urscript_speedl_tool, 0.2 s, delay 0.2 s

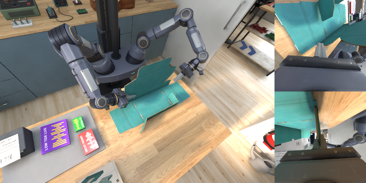R 40 647 413, 78 40 47, -52 -1 86, 3. L 338 658 568, -65 65 -40, -71 -70 3, 0. Base. Camera 714, 8 82 57, 99 -10 0

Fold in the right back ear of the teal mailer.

speedl(in_tool([0.000, 0.000, 0.000, 0.00, 0.00, 0.00]), a=5) # right
rq_move(254) # right
speedl(in_tool([-0.069, 0.088, 0.089, -0.04, 0.01, -0.19]), a=5) # left
rq_move(255) # left
set_base([0.000, 0.000, 0.00])
